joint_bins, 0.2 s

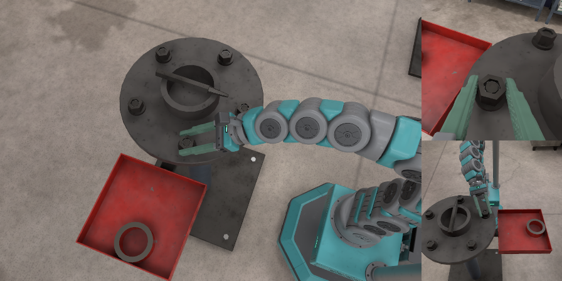R joints 4 -3 -3 26 44 12 133, 609 89 888, 79 29 -53, 35 -94 0, 37. Torso joints 210. Camera 434 361 1666, 14 -36 -92, -93 -36 -1

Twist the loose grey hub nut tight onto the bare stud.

128 127 121 128 133 127 140 0 128
